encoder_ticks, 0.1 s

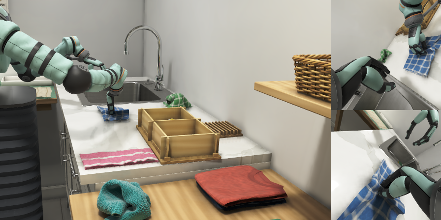R joints 55 27 -60 80 96 -64 -17, 459 14 16, 0 0 -100, 9 100 0, 1, tips 12 28 105, 18 42 105, 3 42 106. L joints 16 33 -14 127 58 -93 44, 439 181 123, 19 -8 -98, -90 38 -21, 25, tips 13 -20 104, 18 -58 105, 3 -58 105. Torso joints 361. Base. Camera 167 -1450 443, 33 90 -27, 94 -34 3
2669,2354,1360,2954,3140,1324,1850,1,12,28,105,18,42,105,3,42,106,2229,2419,1890,3498,2704,985,2543,25,13,-20,104,18,-58,105,3,-58,105,361,0,0,2048

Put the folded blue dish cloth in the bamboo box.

2676,2359,1361,2966,3144,1317,1863,0,14,47,99,17,33,101,4,36,103,2228,2419,1890,3500,2704,985,2544,25,13,-20,104,18,-58,105,3,-58,105,361,0,0,2048
